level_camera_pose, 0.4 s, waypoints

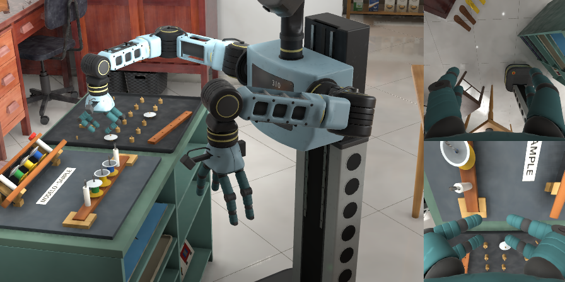R -362 838 1829, 0 100 -1, -98 0 21, 33, tips 19 -24 109, 19 24 109, -19 24 109, -19 -24 109. L 8 671 1120, 0 100 0, -51 0 86, 112, tips 19 66 131, 19 -66 131, -19 -66 131, -19 66 131. Base. Camera 947, -1 43 90, 100 2 0
R409709707500600499402500521033t500500500i500500500m500500500r500500500 L502668530500600500449500586112t500500500i500500500m500500500r500500500 B500500500

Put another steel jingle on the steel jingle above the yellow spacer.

R408727748500600500402500521033
